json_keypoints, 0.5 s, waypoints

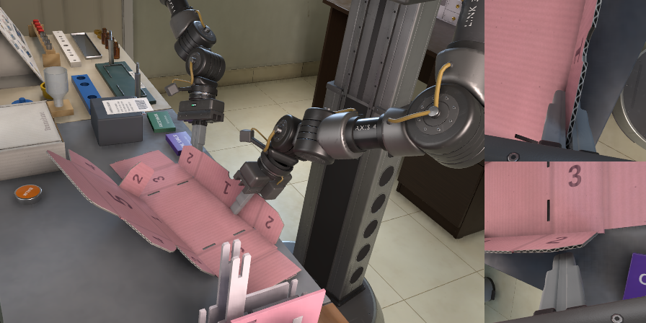R 324 -148 40, 40 45 -80, 19 -89 -41, 0. L 359 50 17, 29 -34 -90, -95 2 -31, 3. Base. Camera 962 666 668, -59 -61 -53, -76 65 10
{"right": {"points": [276.4, -202.5, 135.7, 322.6, -139.5, 44.0, 326.3, -157.4, 35.8]}, "left": {"points": [325.1, 90.9, 124.7, 348.5, 50.1, 13.7, 370.0, 49.8, 20.7]}, "base": [0.0, 0.0, 0.000]}

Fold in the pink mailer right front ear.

{"right": {"points": [334.2, -182.4, 153.1, 380.0, -118.9, 61.6, 383.8, -137.0, 53.3]}, "left": {"points": [325.5, 91.8, 120.7, 349.7, 49.7, 10.5, 369.1, 49.5, 16.8]}, "base": [0.7, 0.0, 0.000]}
